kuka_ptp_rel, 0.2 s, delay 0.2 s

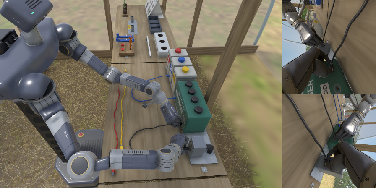R joints 49 69 -73 49 113 -58 -126, 684 -315 58, 70 2 -71, -3 100 0, 5, tips 18 32 124, 16 59 126, 6 45 63, -10 43 56, -22 41 51. L joints -20 57 -26 44 34 -41 -75, 682 -168 56, 73 -2 -68, 2 100 0, 6, tips 18 -32 124, 16 -61 125, 7 -45 63, -10 -43 56, -22 -41 51. Torso joints 560. Base. Camera 447 -692 845, 4 69 -72, 100 -5 0

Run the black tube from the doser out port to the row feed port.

R: PTP_REL {A1 2.18, A2 -2.89, A3 1.19, A4 2.26, A5 -0.10, A6 0.52, A7 -5.06}
R: GRIP(8.4)
R: SET_thumb({thumb_x -1.1, thumb_y 0.6, thumb_z 0.0})
R: SET_index({index_x -0.1, index_y 1.5, index_z -0.1})
R: SET_middle({middle_x 0.1, middle_y -0.1, middle_z 1.4})
R: SET_ring({ring_x 0.1, ring_y -1.2, ring_z 2.5})
R: SET_little({little_x -0.6, little_y -0.6, little_z 1.4})
L: PTP_REL {A1 1.07, A2 -3.19, A3 -0.86, A4 3.58, A5 -0.34, A6 2.57, A7 -2.27}
L: GRIP(8.6)
L: SET_middle({middle_x 0.0, middle_y 0.1, middle_z 2.0})
L: SET_ring({ring_x 0.2, ring_y 0.4, ring_z 1.3})
L: SET_little({little_x -0.3, little_y 1.0, little_z 0.8})
